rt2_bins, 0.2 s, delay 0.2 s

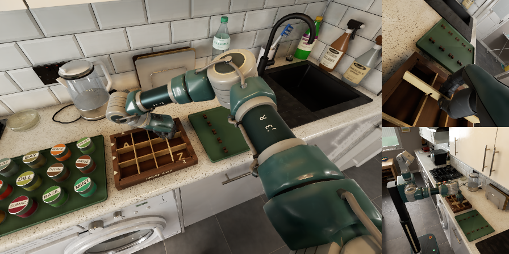R 555 -82 976, -2 -5 -100, 0 -100 4, 0, tips 16 40 124, 24 55 125, 7 55 124, -10 42 57, -22 41 52. Base. Head -20 49. Camera 129 -29 1507, 62 -23 -75, -34 -94 0

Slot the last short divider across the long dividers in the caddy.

0 128 127 127 128 128 128 254 128 128 128 128 128 128 128 128 128 128 128 128 128 128 128 128 128 128 128 128
